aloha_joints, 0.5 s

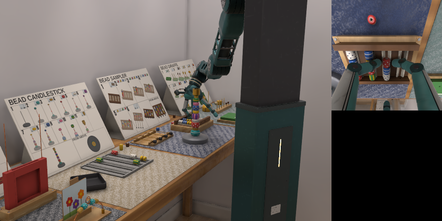R joints 23 33 54 34 -103 72, 501 -123 49, -6 -4 -100, -1 -100 4, 91, tips 0 -24 152, 20 11 153, -100 58 134. Torso joints 769. Base. Camera -1174 1095 560, 83 -52 -23, -53 -85 1
[0.403, 0.569, 0.941, 0.601, -1.801, 1.259, 0.62, 0.000, -0.024, 0.152, 0.020, 0.011, 0.153, -0.100, 0.058, 0.134, 0.769, 0.000, 0.000, 0.000]

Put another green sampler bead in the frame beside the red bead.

[0.348, 0.538, 1.131, 0.638, -1.898, 1.401, 0.62, 0.000, -0.024, 0.152, 0.020, 0.011, 0.153, -0.100, 0.058, 0.133, 0.769, 0.000, 0.000, 0.000]
